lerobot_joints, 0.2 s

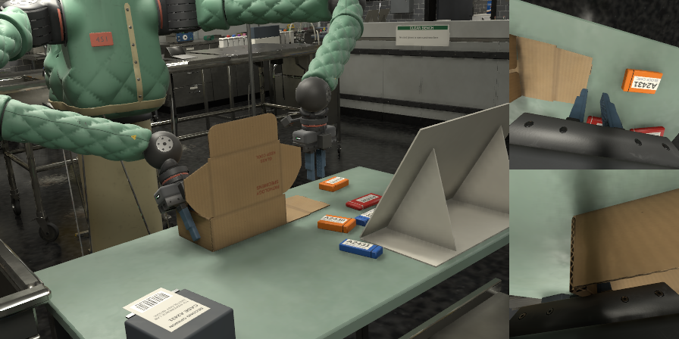R joints 75 30 -103 99 38 -58 74, 839 -3 28, 56 14 -82, -25 97 0, 9. L joints 93 57 -117 105 84 -65 64, 728 361 70, 0 0 -100, -25 97 0, 25. Torso joints 764. Base. Camera 1934 -336 504, -88 38 -28, 42 91 -6
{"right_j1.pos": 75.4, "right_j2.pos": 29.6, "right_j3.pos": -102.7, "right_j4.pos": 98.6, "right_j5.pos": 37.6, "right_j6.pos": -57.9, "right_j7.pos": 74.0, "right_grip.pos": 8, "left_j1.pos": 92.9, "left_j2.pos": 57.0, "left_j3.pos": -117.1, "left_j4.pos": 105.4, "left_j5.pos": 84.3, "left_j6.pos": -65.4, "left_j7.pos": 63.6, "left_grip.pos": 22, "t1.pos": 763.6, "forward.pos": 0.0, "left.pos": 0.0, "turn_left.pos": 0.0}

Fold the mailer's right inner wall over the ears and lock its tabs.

{"right_j1.pos": 74.7, "right_j2.pos": 29.6, "right_j3.pos": -102.7, "right_j4.pos": 98.6, "right_j5.pos": 35.0, "right_j6.pos": -57.4, "right_j7.pos": 75.4, "right_grip.pos": 6, "left_j1.pos": 90.5, "left_j2.pos": 56.2, "left_j3.pos": -117.3, "left_j4.pos": 103.8, "left_j5.pos": 82.4, "left_j6.pos": -63.8, "left_j7.pos": 64.4, "left_grip.pos": 0, "t1.pos": 763.1, "forward.pos": -0.1, "left.pos": 0.0, "turn_left.pos": 0.0}
